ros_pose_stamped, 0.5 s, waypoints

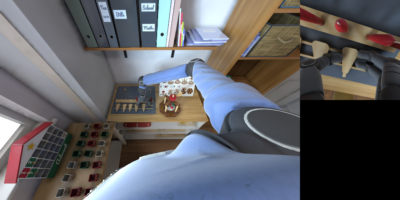R 735 -218 20, 0 0 -100, -19 -98 0, 35, tips 0 -30 160, 15 29 161, -15 26 160. Base. Head -23 53. Camera 126 -36 978, 55 -23 -80, -39 -92 0
pose: {position: {x: 0.7350, y: -0.2175, z: 0.0196}, orientation: {x: -0.995, y: 0.095, z: -0.002, w: 0.002}}
gripper: {position: 0.0351}
thumb: {thumb_x: 0.0000, thumb_y: -0.0303, thumb_z: 0.1596}
index: {index_x: 0.0152, index_y: 0.0286, index_z: 0.1607}
middle: {middle_x: -0.0152, middle_y: 0.0259, middle_z: 0.1599}
base: {forward: 0.0000, left: 0.0000, turn_left: 0.000}
head: {pan: -0.403, tilt: 0.926}

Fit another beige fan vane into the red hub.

pose: {position: {x: 0.7349, y: -0.2178, z: 0.0186}, orientation: {x: -0.995, y: 0.095, z: -0.002, w: 0.002}}
gripper: {position: 0.0328}
thumb: {thumb_x: 0.0000, thumb_y: -0.0324, thumb_z: 0.1590}
index: {index_x: 0.0152, index_y: 0.0287, index_z: 0.1594}
middle: {middle_x: -0.0152, middle_y: 0.0166, middle_z: 0.1599}
head: {pan: -0.401, tilt: 0.925}
